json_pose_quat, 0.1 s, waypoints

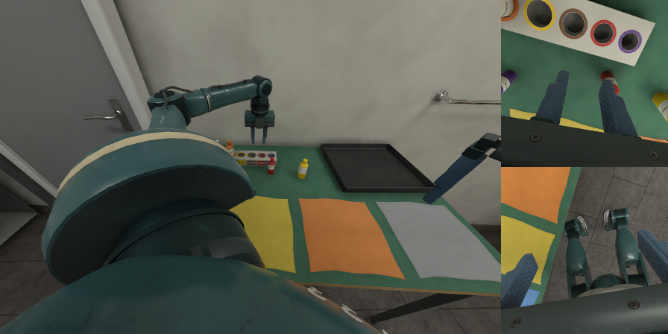R 352 15 349, 0 0 -100, 0 -100 0, 110. L 397 575 145, 0 0 -100, 87 -49 0, 34. Base. Head 60 41. Camera 71 73 520, 37 65 -66, 87 -50 0
{"right": {"position": [0.352, 0.015, 0.349], "rotation": [0.000, -1.000, 0.000, 0.000], "gripper": 0.110}, "left": {"position": [0.397, 0.575, 0.145], "rotation": [0.001, -0.864, -0.503, 0.000], "gripper": 0.034}, "base": [0.000, 0.000, 0.000], "head": [1.052, 0.720]}

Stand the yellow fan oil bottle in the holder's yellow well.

{"left": {"position": [0.441, 0.524, 0.143], "rotation": [0.001, -0.864, -0.503, 0.003], "gripper": 0.037}, "head": [1.050, 0.720]}
